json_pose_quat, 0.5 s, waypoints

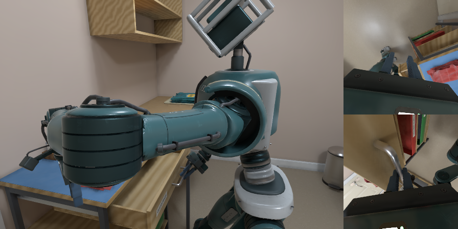R 258 -214 714, 63 47 -61, -69 0 -72, 12. L 412 327 954, 0 -1 -100, 77 -64 0, 34. Base. Camera 32 704 1303, 28 -92 -27, -96 -29 -2
{"right": {"position": [0.258, -0.214, 0.714], "rotation": [0.427, -0.700, 0.562, -0.110], "gripper": 0.012}, "left": {"position": [0.412, 0.327, 0.954], "rotation": [0.003, 0.904, 0.427, -0.002], "gripper": 0.034}, "base": [0.000, 0.000, 0.000]}

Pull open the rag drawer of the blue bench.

{"right": {"position": [0.239, -0.214, 0.714], "rotation": [0.425, -0.703, 0.561, -0.105], "gripper": 0.000}, "left": {"position": [0.411, 0.327, 0.954], "rotation": [0.009, 0.904, 0.427, 0.001]}}
